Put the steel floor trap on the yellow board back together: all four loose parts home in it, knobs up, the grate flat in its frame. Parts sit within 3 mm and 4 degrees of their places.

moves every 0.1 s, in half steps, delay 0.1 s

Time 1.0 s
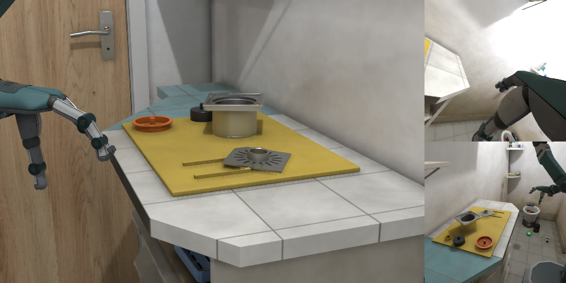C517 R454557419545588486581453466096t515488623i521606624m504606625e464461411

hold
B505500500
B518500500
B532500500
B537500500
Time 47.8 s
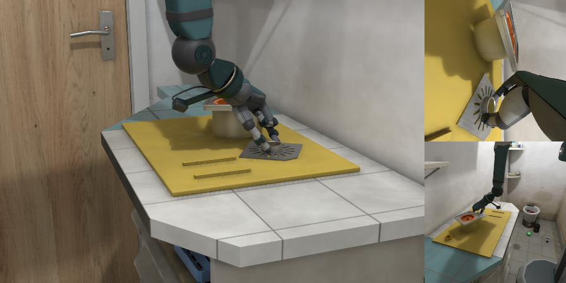C517 R526577508549584478544498590022t516520624i515568625m507545563e475445484

R498500499496492490500
R498502499496492490500
R498498499497494492500
R498478499498496495500
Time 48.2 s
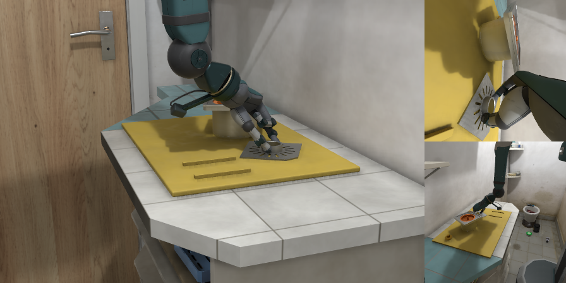C517 R526577508556580478539498592022t516520624i515568625m507545563e475446484

R499454502
R500426506503502503500
R496404511503504508500
R491396522503502510500
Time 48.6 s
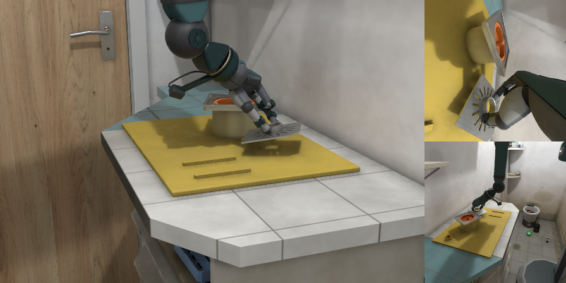C517 R525563510555581479539498592022t515520624i516568625m507545563e474432485

R484400535504500510500
R473420556504496510500
R465444577504492510500
R460478590504490510500
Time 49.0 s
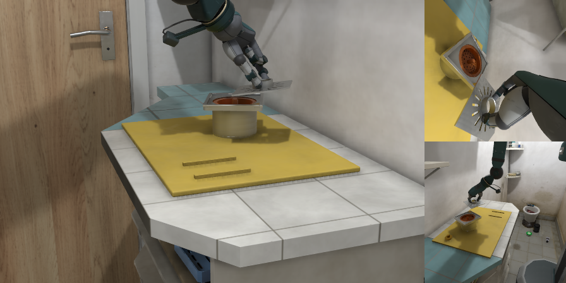C517 R520546521549585483537498593022t515520624i516568625m507545563e467415489

R457508592504490510500
R461528581503490510500
R467534566501492507500
R477530547502494505500
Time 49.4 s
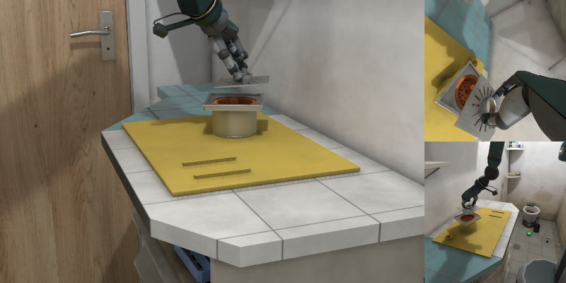C517 R512550538544589487531498595022t515520624i516568625m507545563e462419497

R484524530501496503500
R491514516
hold
hold
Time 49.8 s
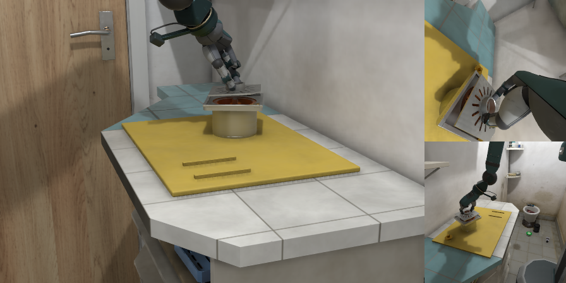C517 R510554542543589489529498596022t515520624i516568625m507545563e461423500

hold
R498504499502502501500
R498512499503504503500t502515497
R498516499
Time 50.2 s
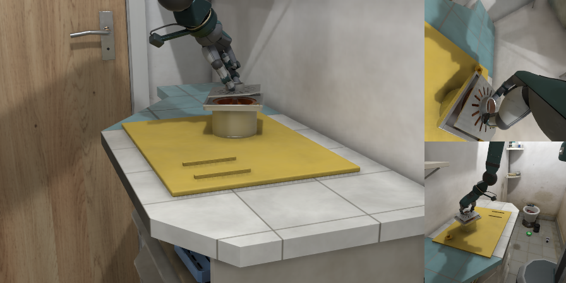C517 R510555542542590489530497595022t515520624i516568625m507545563e461424500

R500514500502502501500
R500510500
R500508500
R498506499
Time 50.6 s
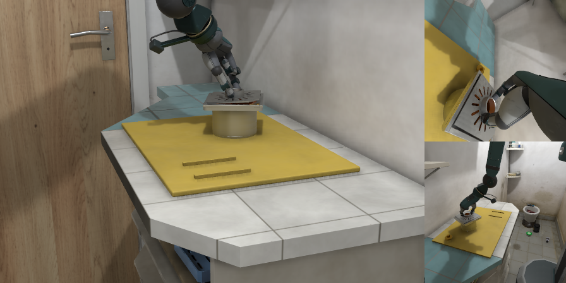C517 R510558542542590489531497595022t516520624i516568625m507545563e461426500

R498506499
R498506499
R500506500
hold
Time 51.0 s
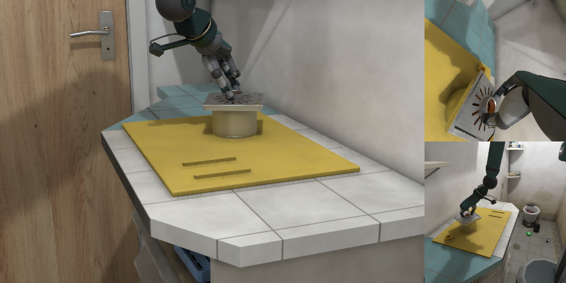C517 R510559542542590490531496595022t516520624i515568625m507545563e462427500

hold
R500500496499498497500
R500498496
R501498496
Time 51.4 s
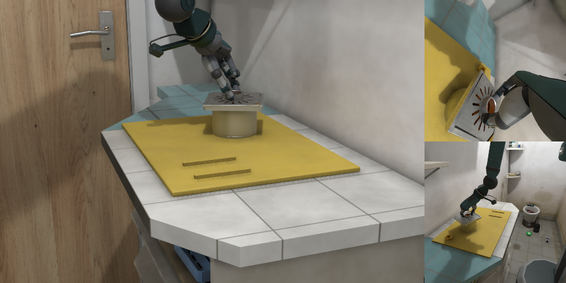C517 R509559542543590490530496595022t516520624i516568625m507545563e462427500

R501498498501500498500
hold
R500502500
hold
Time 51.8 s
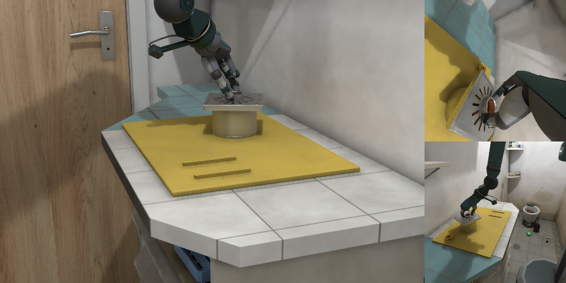C517 R510559542544589490530496595022t516520624i516568625m507545563e462428500

R500502500
hold
hold
Rt501512498i501489498
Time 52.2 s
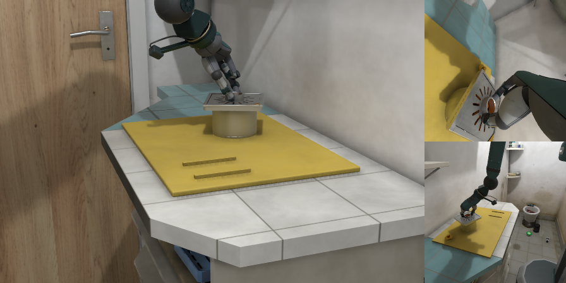C517 R510560542544589490530496595022t516520624i515569625m507545563e462428500

R500500500500500500500t500504499i500496499
Rt500499500i500501500
Rt500497500i500503500
Rt500495500i500505500
Rt500493500i500509500m500499505
Rt500496500i500507500m500498507
Rt500499500i500504500m500498508
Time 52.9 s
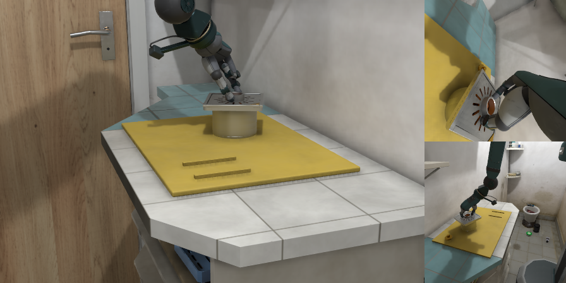C517 R510560542544589490530496595032t515514624i515577625m507544566e462428500

R500492500m500500506
R499476502m500501504
R498464516500496500500t500501500
R498466549499490497500
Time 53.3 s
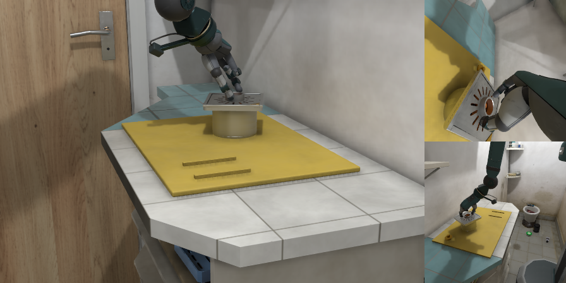C517 R510556542544589490530496595032t515514624i515579625m507543573e461424500

R498478575497486497500m500500501
R498498592497484497500
R496516595498484495500
R495530593500484496500
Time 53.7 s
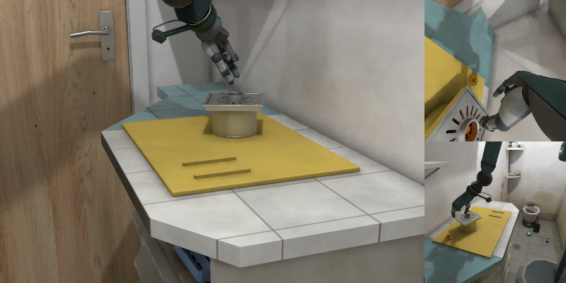C517 R509553559547588493519497598032t515514624i515579625m507544574e456428506

R493540581500486496500
R494546564500488496500
R493548545499492497500
R497540523501496498500
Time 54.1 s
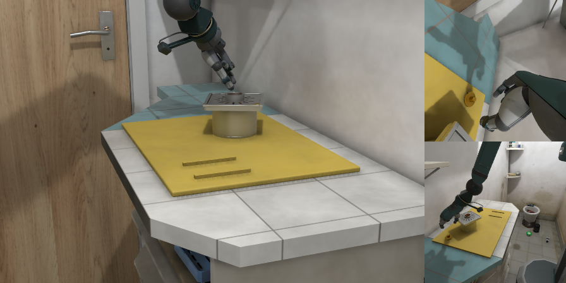C517 R509562574550587497510498600032t515514624i515579625m507544574e453443510

R496528509501498498500
R497514503
hold
hold
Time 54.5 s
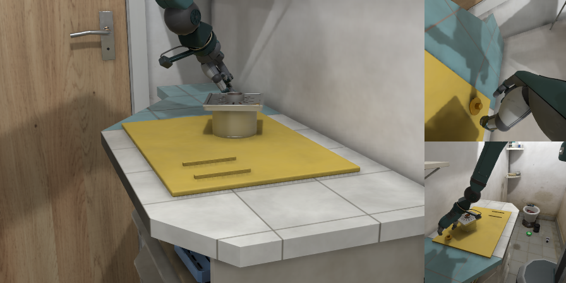C517 R509567576550586497508498600032t515514624i515579625m507544574e453447510

R502512501t500504500i500497500
R506524500t500512500i500488500
R506530500
R504526500t499500500i500498500
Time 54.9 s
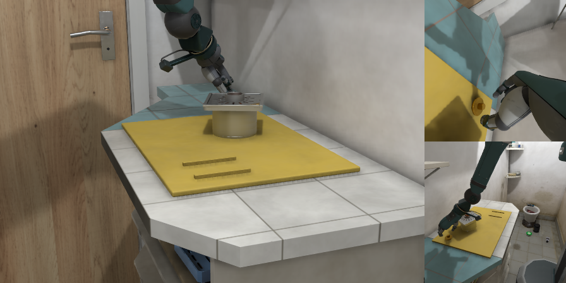C517 R509571577550586497509498600022t515521624i515572626m507544574e453452509

R503520499t500504499i500495499m500500499
R500516500t500503500i500497500m499500500
R500508500t500503500
Rt500503500m500500501
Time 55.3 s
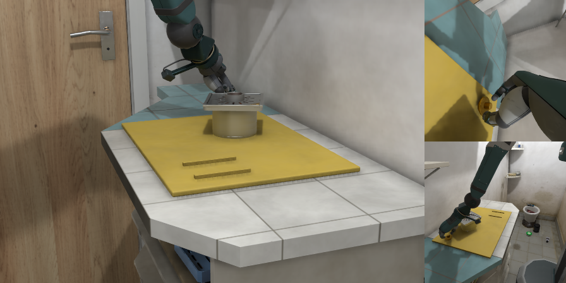C517 R510575577550586497509499600015t515526624i515567625m506543574e452456509

Rt500503500i500496499m501500500
Rt501509498i501490497m500500497
R500500500t500501500i500498500m499500500
Rt500502501i500499501m500500501
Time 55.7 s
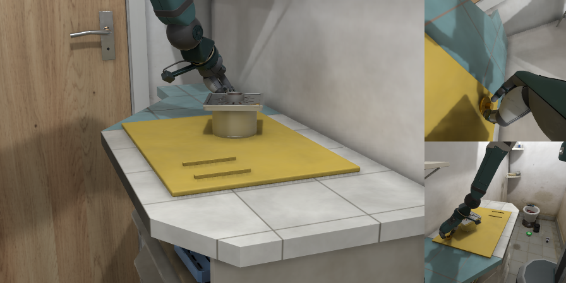C517 R510575577551586497509498600006t516531623i516560624m506543572e452456509

R502500501m500500502
Rt500503501i500497501
Rt499505500i500496500
Rt499501500i500495500
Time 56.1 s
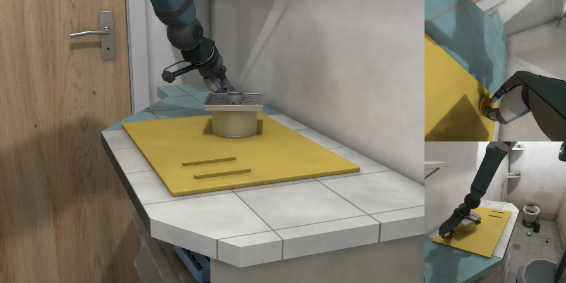C517 R510575577551586497509498600006t516531625i516561626m506543574e452457509

Ri501495500
Rt501506498i501495498m500500499
Rt501512497i501492497m500500497
Rt502515495i502489495
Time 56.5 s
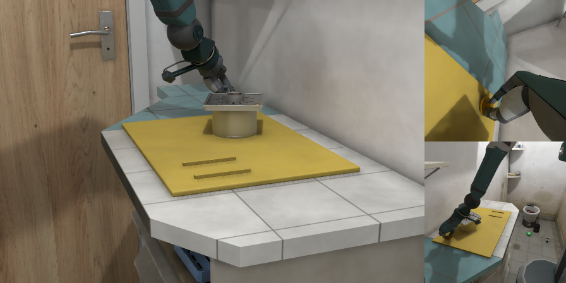C517 R510575577551586497509498600003t515532625i516558626m506543574e452457509

Rm500500497
Rt501513496m500500497
Rm500500497
Ri501488496m500500497
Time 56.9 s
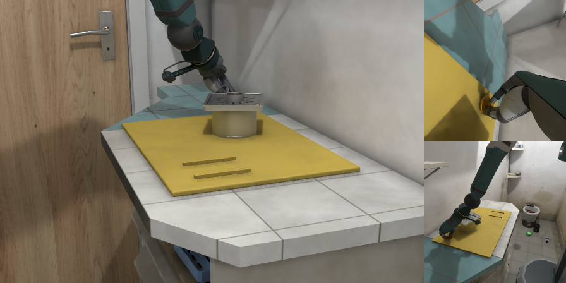C517 R510575577551586497509498600002t515534624i517558625m506544570e452457509

hold
R500496500m500500497
R499480497
R499458493m500500497
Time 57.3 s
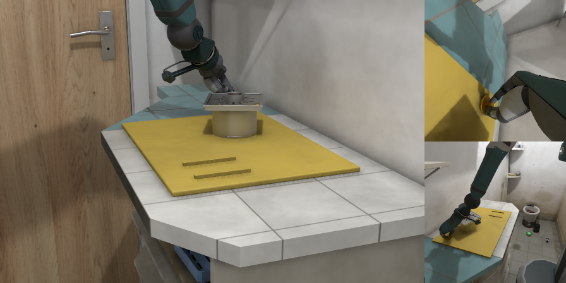C517 R510574577551586497509498600002t515534624i516558625m506544567e452455509

R500436478500502500500
R501422460500504500500m500501498
R500422440500508500500
R503430423499510502500
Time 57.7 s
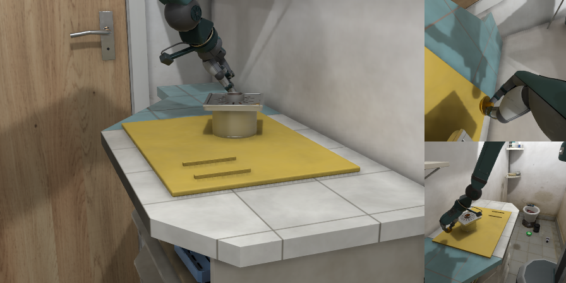C517 R510560571551586497511498599002t515534624i516558625m506544564e455435508

R503442413499510502500
R502456408498510499500
R503476413498510499500
R503492422499510502500
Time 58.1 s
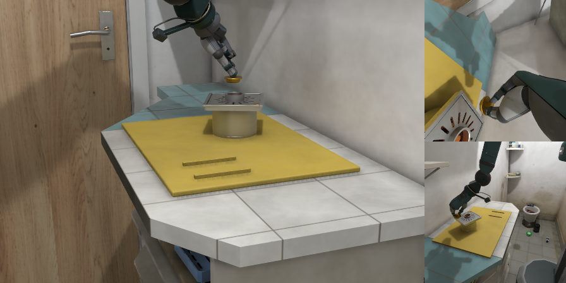C517 R509549553551586493518498598002t515534624i516558625m506545564e458421502

R504508441499508502500
R503514460500506500500
R502510479
hold
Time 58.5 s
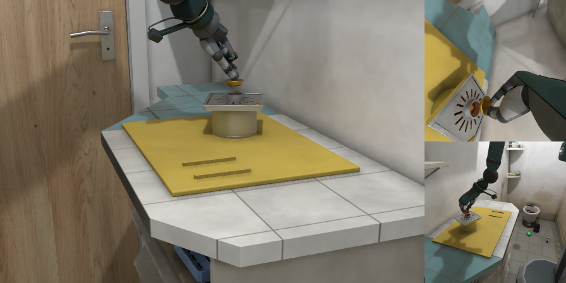C517 R509551542550586490523498597002t515534624i516558625m506545564e460420500

R501500498497500501500
hold
R503500499500500500500
hold
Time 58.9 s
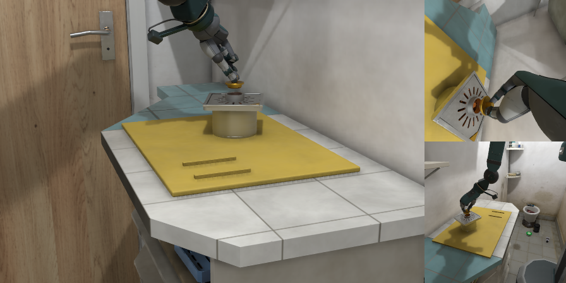C517 R510551542549586490523499597002t515534624i516558625m506545564e460420499

R500500500
hold
R498506499t502512497m500500499
R499512497
R499514497
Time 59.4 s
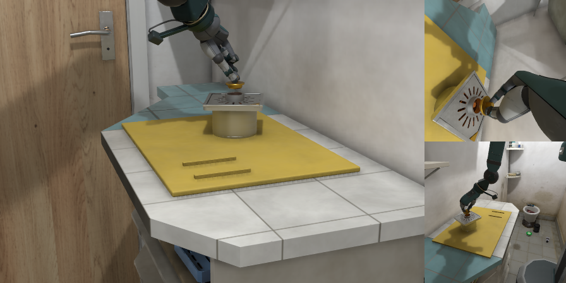C517 R510552542550586490523498597002t515534624i516558625m506545563e460421500

R499512497503500499500
R498510499
R498510499
R500510500
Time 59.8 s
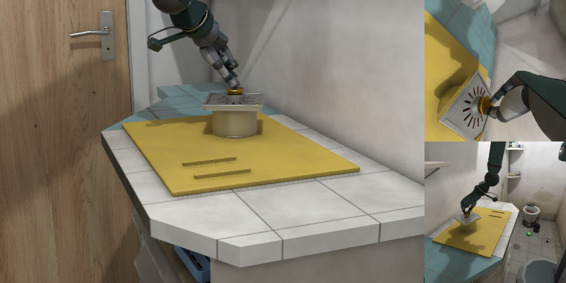C517 R510554542550586490523497597002t515534625i516558625m506545563e461424500

R500510500
R500506500500500500500
hold
hold
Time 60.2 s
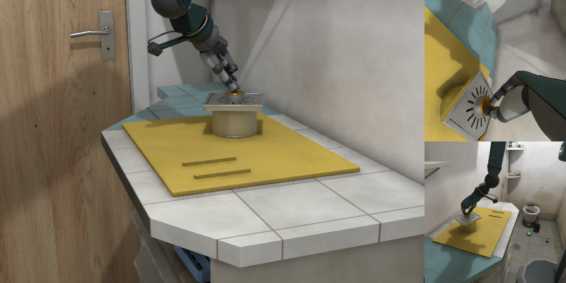C517 R510556542550586490523497597002t515534625i516558625m506545563e461425500

R500500500t502506498i501494498
Rt500499500i500499500
Rt500498500i500502500
Rt500496500i500504500
Rt500494500i499507500m500500502
Rt500494500i499506500m500497504
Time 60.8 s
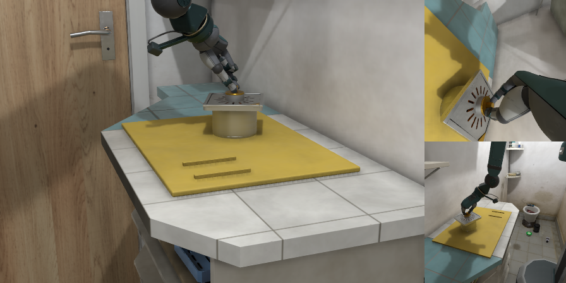C517 R510556542550586490523497597009t514530625i516562626m506545563e461425500

Rt501495500m500500505
R501494498t501495500i500505500m500500504
R497480497t500485500i500516500m500500503
R490464492t500484500i500517500m500501504
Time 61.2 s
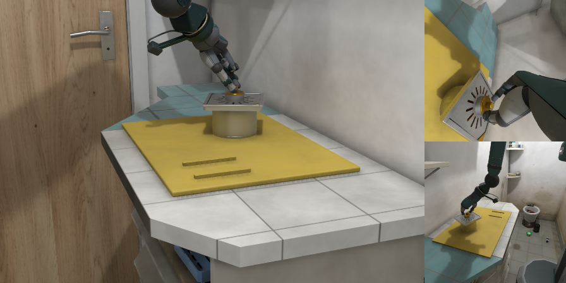C517 R509554541550586490523497597021t515522625i515572626m507544569e461423500

R472454474m500500506
R452450457
R442452447
R441456444
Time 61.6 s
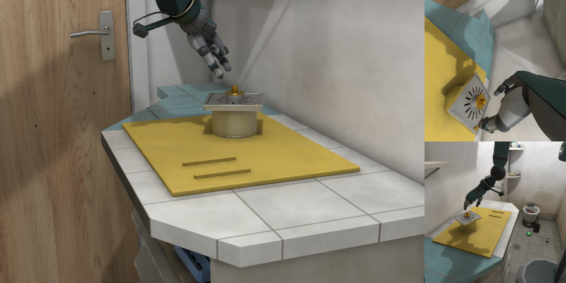C517 R500544534550586491523497597039t515510625i515584626m506544574e458411498

R447466449
R455476456
R468488468
R478496478
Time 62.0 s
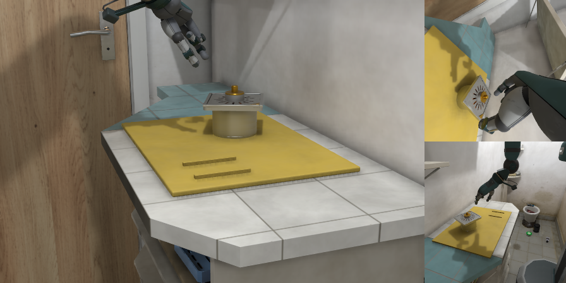C517 R490538525550586491523497597039t515510625i515584626m506544574e455404496

R490500487
R498500495
hold
hold
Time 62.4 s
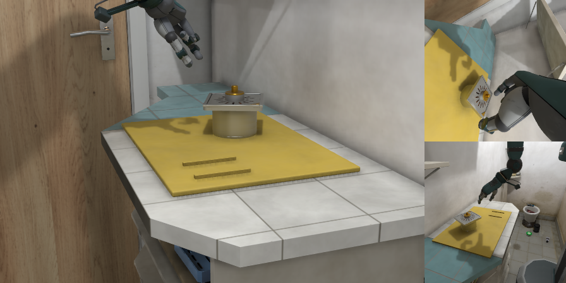C517 R489538523550586491523497597039t515510625i515584626m506544574e455404495

hold
hold
hold
hold
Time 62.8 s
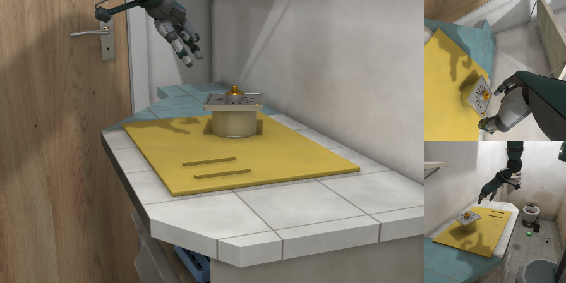C517 R489538523550586491523497597039t515510625i515584626m506544574e455404495

hold
hold
hold
hold
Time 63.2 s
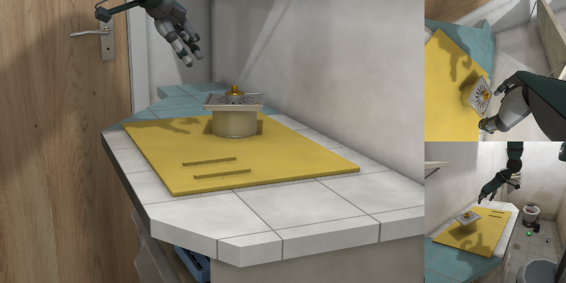C517 R489538523550586491523497597039t515510625i515584626m506544574e455404495

done
